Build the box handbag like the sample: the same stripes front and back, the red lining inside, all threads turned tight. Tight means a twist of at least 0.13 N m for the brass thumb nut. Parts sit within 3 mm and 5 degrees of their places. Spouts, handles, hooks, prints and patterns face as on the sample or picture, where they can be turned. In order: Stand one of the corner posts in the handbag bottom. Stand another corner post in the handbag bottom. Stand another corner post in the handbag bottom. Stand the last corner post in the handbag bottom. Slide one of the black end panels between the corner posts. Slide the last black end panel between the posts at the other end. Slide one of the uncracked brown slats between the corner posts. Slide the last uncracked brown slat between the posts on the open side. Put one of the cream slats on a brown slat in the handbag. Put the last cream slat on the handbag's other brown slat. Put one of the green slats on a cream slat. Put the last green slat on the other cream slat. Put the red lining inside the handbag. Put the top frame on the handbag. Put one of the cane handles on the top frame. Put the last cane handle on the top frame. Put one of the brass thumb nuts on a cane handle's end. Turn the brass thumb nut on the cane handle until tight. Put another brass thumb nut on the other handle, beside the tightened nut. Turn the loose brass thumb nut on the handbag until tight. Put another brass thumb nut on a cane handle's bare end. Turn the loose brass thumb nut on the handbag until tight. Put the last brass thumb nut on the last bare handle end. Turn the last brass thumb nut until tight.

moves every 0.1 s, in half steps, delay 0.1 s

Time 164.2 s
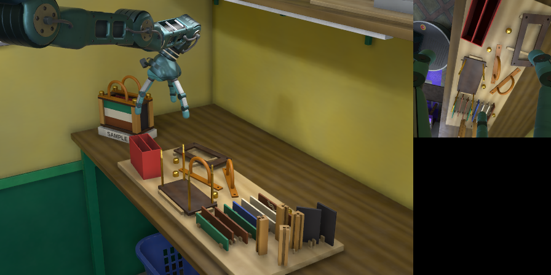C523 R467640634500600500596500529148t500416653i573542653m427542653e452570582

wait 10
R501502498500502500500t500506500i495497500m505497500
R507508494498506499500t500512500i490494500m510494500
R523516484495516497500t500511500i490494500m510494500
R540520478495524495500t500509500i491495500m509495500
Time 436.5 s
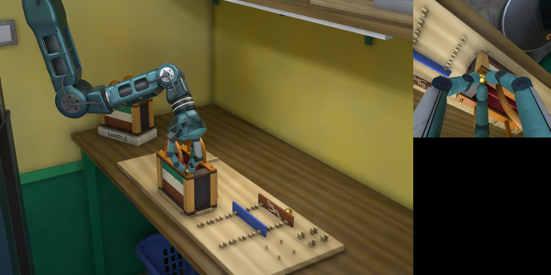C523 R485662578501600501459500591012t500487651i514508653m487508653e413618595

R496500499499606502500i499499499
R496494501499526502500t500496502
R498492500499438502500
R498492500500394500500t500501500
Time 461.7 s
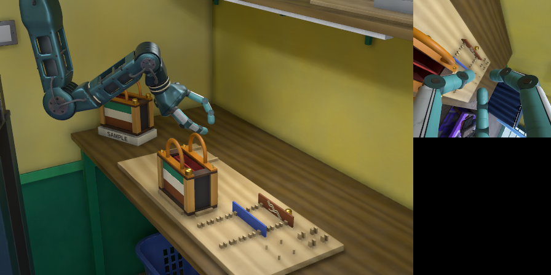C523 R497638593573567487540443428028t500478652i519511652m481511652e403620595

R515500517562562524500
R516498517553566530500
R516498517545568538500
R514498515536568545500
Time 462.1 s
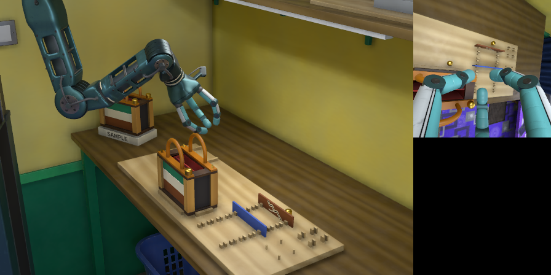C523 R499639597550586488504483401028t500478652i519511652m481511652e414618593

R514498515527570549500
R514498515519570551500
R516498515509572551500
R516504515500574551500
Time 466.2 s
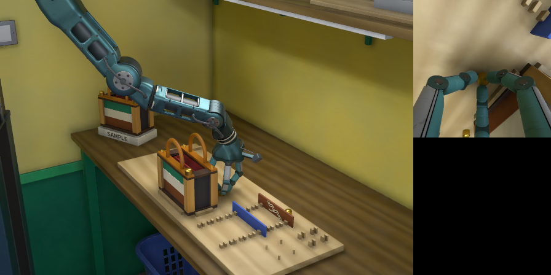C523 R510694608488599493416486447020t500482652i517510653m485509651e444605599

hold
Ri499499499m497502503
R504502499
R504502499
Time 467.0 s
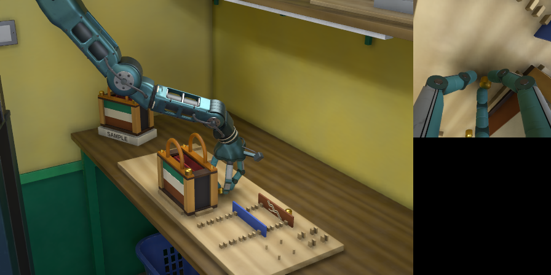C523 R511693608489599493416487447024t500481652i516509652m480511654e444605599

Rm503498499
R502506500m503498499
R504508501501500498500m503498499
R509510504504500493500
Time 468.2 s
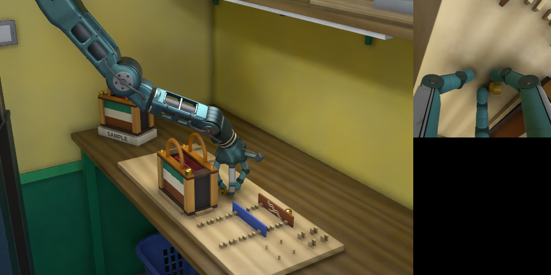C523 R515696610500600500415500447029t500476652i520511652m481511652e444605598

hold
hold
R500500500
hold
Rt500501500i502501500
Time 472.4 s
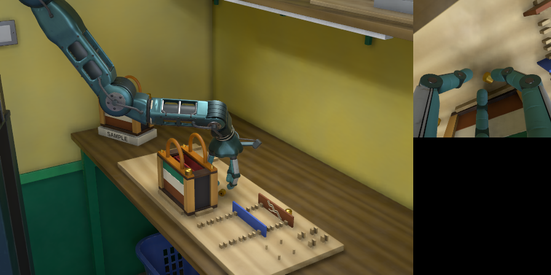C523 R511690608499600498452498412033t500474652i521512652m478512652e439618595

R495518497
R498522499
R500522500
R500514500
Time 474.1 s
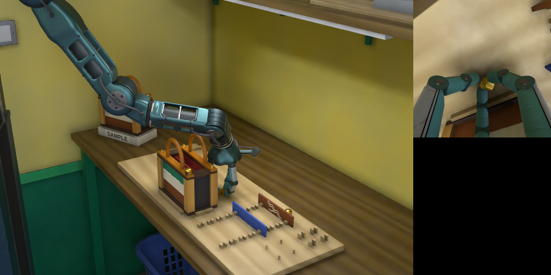C523 R510696608499600497453497412015t500488649i515509651m485509651e440617595

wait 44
R502498501
R506494507
R510488522
R511484536500498500500
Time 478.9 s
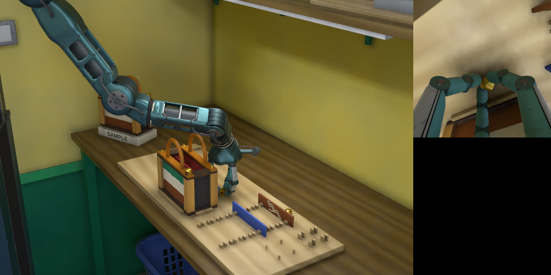C523 R511695609499600497453497412014t500489649i515509651m485509651e441617596

R503482555500496500500
R493484570
R480486575500498500500
R471490575500496500500
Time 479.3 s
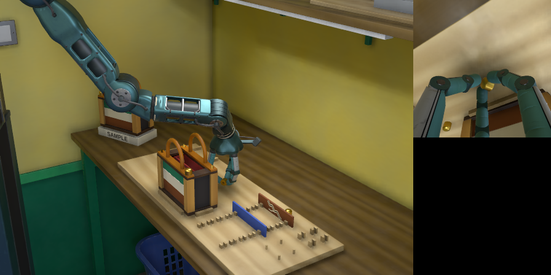C523 R511691622499600497455497411014t500489649i515509651m485509651e439617601

R465492573
R460494570
R455496567502498500500
R452498564
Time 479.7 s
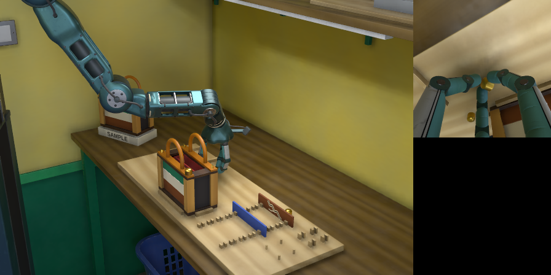C523 R503690637499600497456497410014t500489649i515509651m485509651e432621607

R448498563500498502500
R447498561500496500500
R444500555504496499500
R441502552510498498500
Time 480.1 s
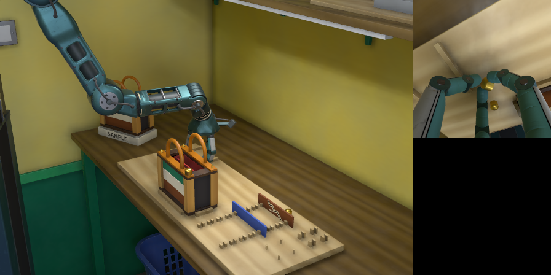C523 R492689651499600497458497409014t500489649i515509651m485509651e424624609

R441502544519498493500
R445502534528498487500
R452502524533498485500
R459500516533498485500
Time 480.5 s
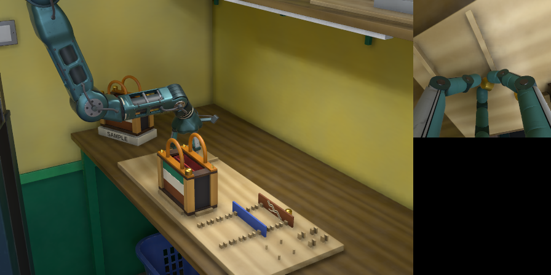C523 R480690660506599513460514409014t500489649i515509651m485509651e410628604

R464502511533500485500
R465504509534500487500
R468504506534498487500
R470504503533498485500
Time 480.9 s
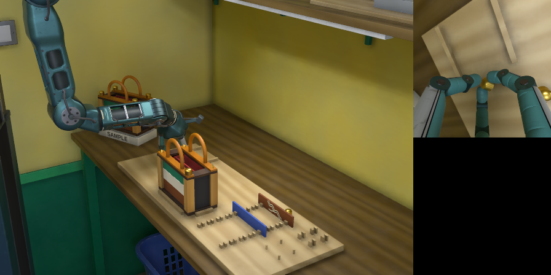C523 R472690663516592537464540416014t500489649i515509651m485509651e398630597

R469504501533498485500
R471504501533498485500
R471504499535500485500
R470506497536500487500
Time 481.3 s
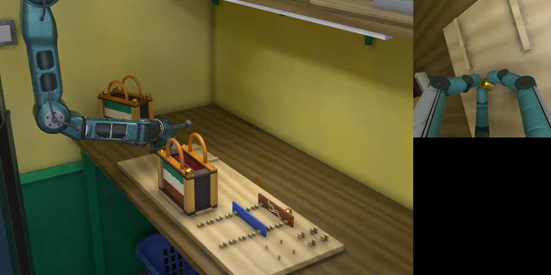C523 R466691664524578558470563428014t500489649i515509651m485509651e391630594

R474506494533498485500
R475506492532498486500
R479504491528500489500
R484504492522500490500
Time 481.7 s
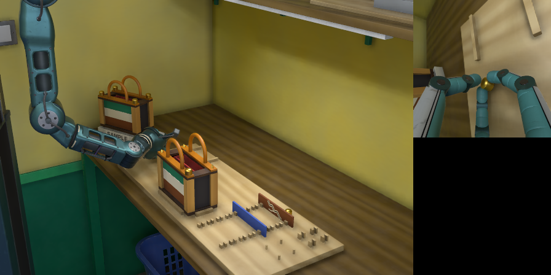C523 R460691663530559575478581446014t500489649i515509651m485509651e391630594

R488504495515500494500
R495502497507500496500
R498500499
hold
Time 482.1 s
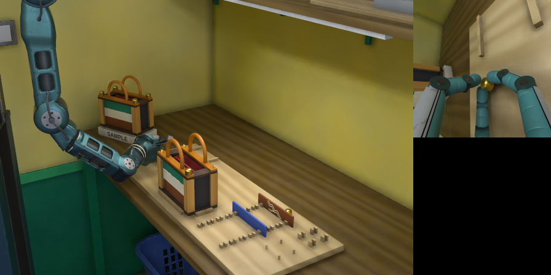C523 R458692662533550580481587454014t500489649i515509651m485509651e393630595

hold
R500500500
hold
R500502500
R500504500
R500506500
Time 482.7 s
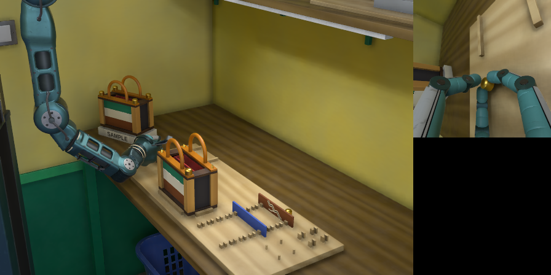C523 R458692662533550580481586454014t500489649i515509651m485509651e393630595

R500508500
R500508500
R500506500
R500504500
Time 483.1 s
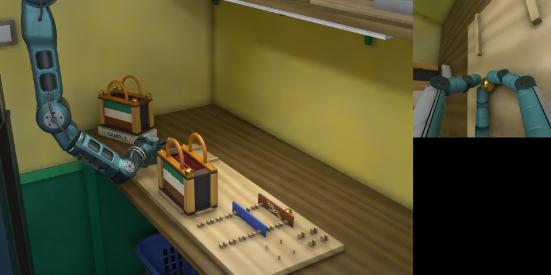C523 R458694662533550580481587454014t500489649i515509651m485509651e394630596

Rm509495496
Rt500496501i494497497m505497497
Rt500490503i501501500m499501500
Rt500487504i506504501m494503501
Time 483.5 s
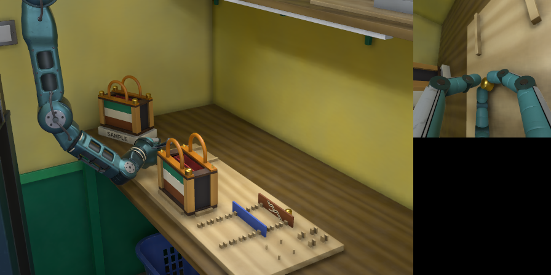C523 R458694662533550580481587454016t500487649i515509651m484509651e395630596

Rt500490503i507504501m494504501
hold
Rt500498500i502501500
hold
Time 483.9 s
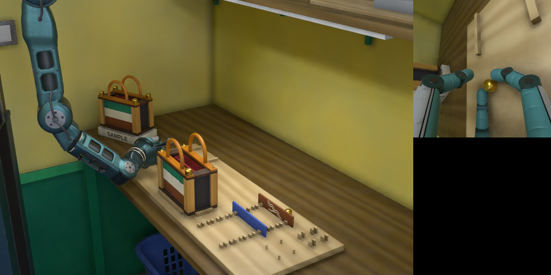C523 R458694662533550580481587454034t500475652i522513652m478513652e395630596

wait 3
R500498500
hold
R500496500
hold
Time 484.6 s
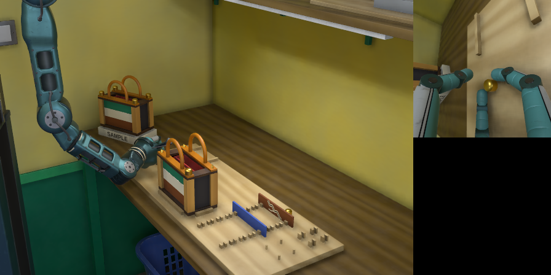C523 R458694662533550580481586453034t500475652i522513652m478513652e394630596

hold
hold
R500488500
R500474500498500500500t500501500i499499500m502499500
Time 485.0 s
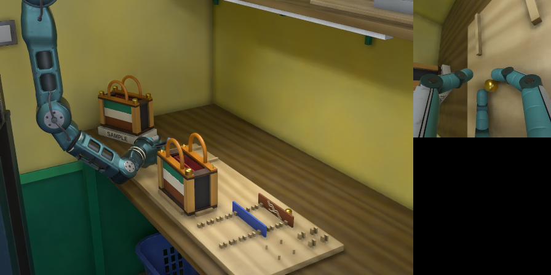C523 R458693662533550580481586454034t500475652i522513652m478513652e393630595

R500462500490498502500t500503499i496498499m504498499
R499458502481496505500t500501500i499499500m501499500
R499470502467496510500t500502499i497498499m503498499
R499486502454496514500t500500501i501501501m499500501
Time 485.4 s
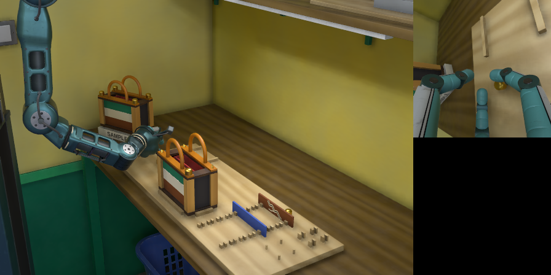C523 R458686662528563572479578441029t500477652i520511652m480511652e384629592

R502494501448494515500
R503494503448494515500
R503496503446492515500
R503498503445492518500
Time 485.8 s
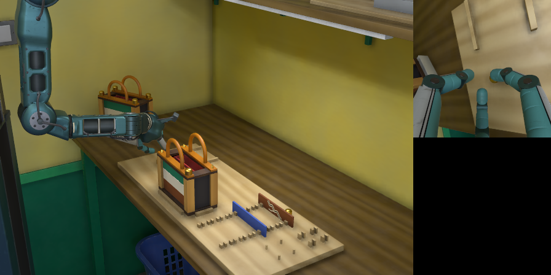C523 R458685662517588544476547415030t500477653i520512653m480512653e386630591

R502500501443492520500
R502500501445494520500
R502502500455496517500
R502510500468496512500
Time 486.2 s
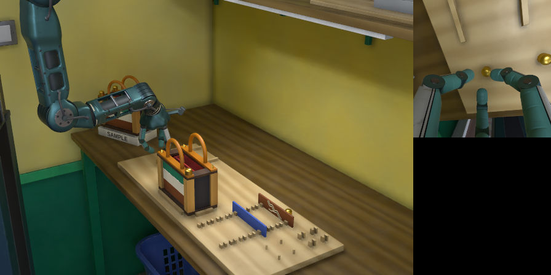C523 R458685662503600509476509403030t500477653i521512653m480512653e399630599

R500516498481496507500
R500520498
R498516499
hold
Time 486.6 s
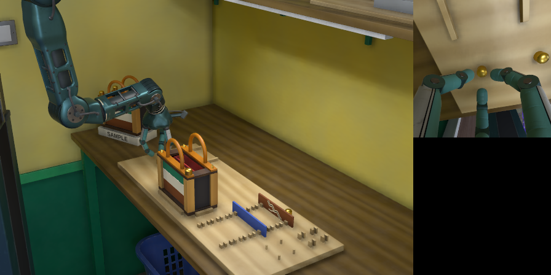C523 R458689661500600500478500402030t500477653i521512653m480512653e403629602

hold
hold
R502506501
R502512501
R500522502
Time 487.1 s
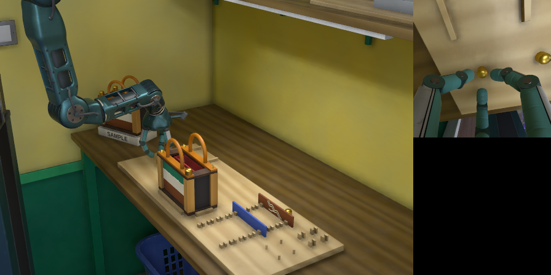C523 R458690661500600500478500402030t500477653i521512653m480512653e403629602

R500530500t500504500i497498500m503498500
R500526500t500506500i495497500m505497500
R500516500t500506500m505497500
Rt500506500i495497500m505497500
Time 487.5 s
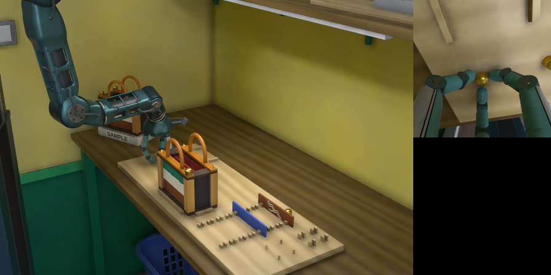C523 R458695661500600500478500402023t500481653i517510653m483510653e403629603

R500502500t500506500i495497500m505497500
Rt500501499i497498499m506497499
Rt500503498i495497497m505497497
Rt500507496i491495495m509495495
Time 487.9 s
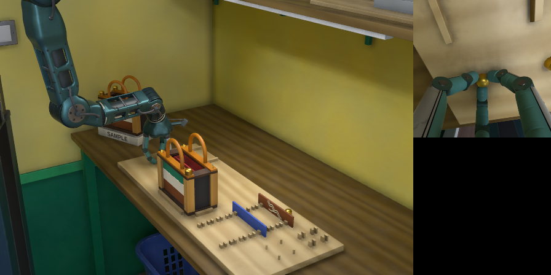C523 R458696661500600500478500402017t500484653i515509653m485508654e403629603

Rt500511495i488493493m512493493
Rt500510496
Rt500509496
hold
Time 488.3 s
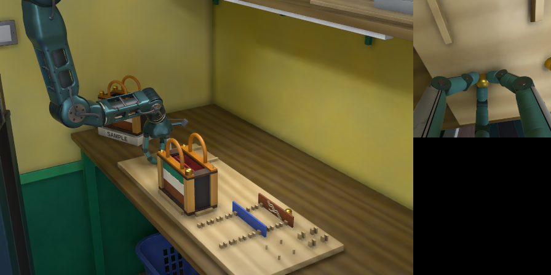C523 R458696661500600500478500402014t500486652i514508652m486508653e403629603

R500490500e500490502
R500474500e500474502
R500460500e500460502
R500458500e500456502
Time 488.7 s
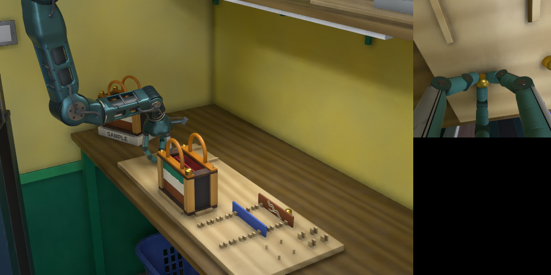C523 R458692661500600500478500402014t500486652i514508652m486508653e403625603

R500466500e500464502
R500482500
hold
hold
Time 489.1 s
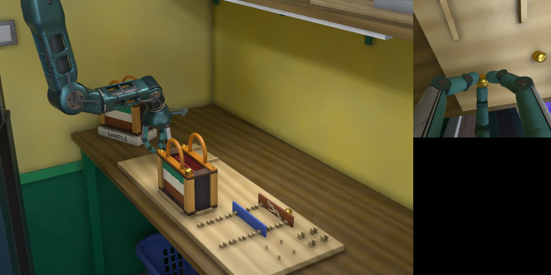C523 R458686661500600500478500402014t500486652i514508652m486508653e403620603

hold
hold
R504486491
R511470479
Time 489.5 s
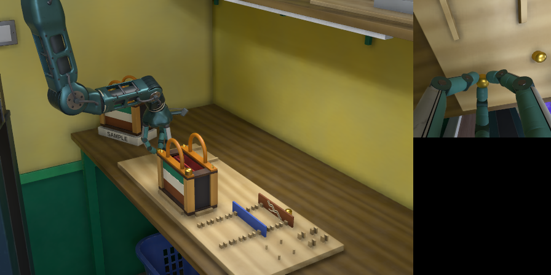C523 R458685661500600500478500402014t500486652i514508652m486508653e403620602

R523448459499498502500
R534428444
R540420436500496500500
R541420432
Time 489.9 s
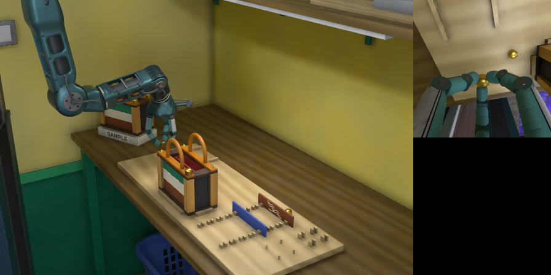C523 R465672650500600500480500402014t500486652i514508652m486508653e404620601

R541420432498496500500
R541422432498496500500
R541422432498496500500
R540422430498496500500
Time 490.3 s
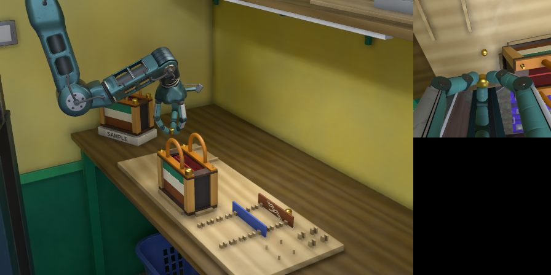C523 R473655635500600500482500402014t500486652i514508652m486508653e410619600

R544428427498496500500
R547440422500496500500
R551462415501496496500
R553484408500496492500
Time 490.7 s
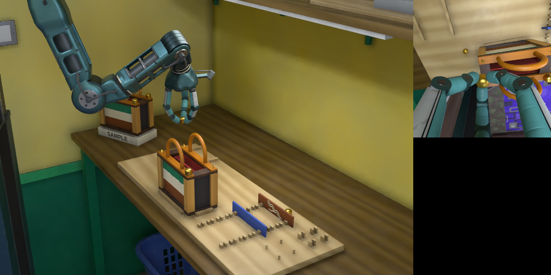C523 R483642619502600501485501401014t500486652i514508652m486508653e421616597

R554496404499494488500
R554500404498494484500
R553510406497496488500
R552524413497496497500
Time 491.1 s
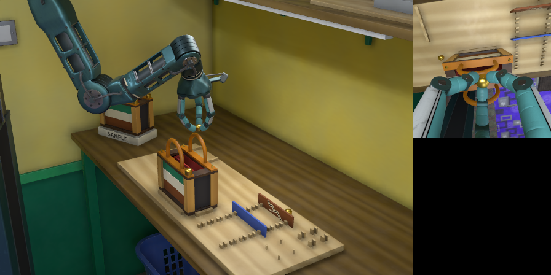C523 R495643598510599501489502401014t500486652i514508652m486508653e428614590

R543540432497496511500
R530554453499498521500
R515562478500500516500
R504560493
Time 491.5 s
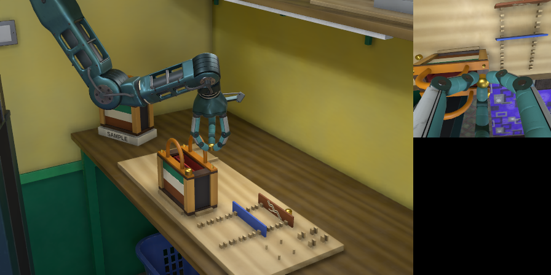C523 R501654587500600501491501400014t500486652i514508652m486508653e437609585

R498542500498500500500
R496524501
R498510500
hold
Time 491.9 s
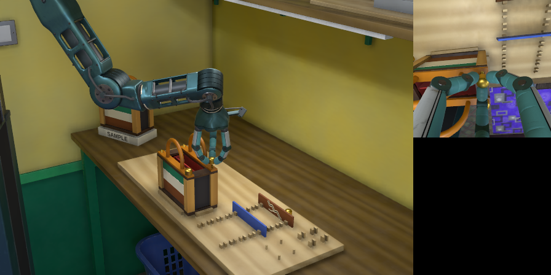C523 R501660587499600500491500400014t500486652i514508652m486508653e436609585

hold
hold
hold
R500502502
R501506504i489494495m512493493
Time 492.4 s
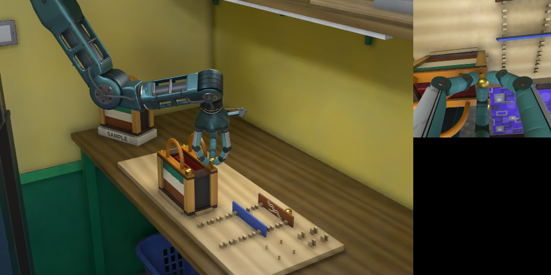C523 R501660587500600500491500400014t500486652i514508652m486508653e436609585

R501508504
R500510502
R500510500
R500508500
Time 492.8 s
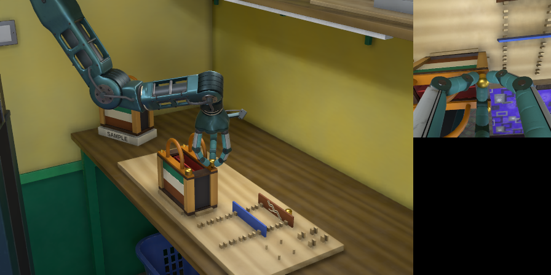C523 R501662588499600500491500400014t500486652i514508653m486508652e436609586

hold
R500500500
hold
hold
R500500500500526500500
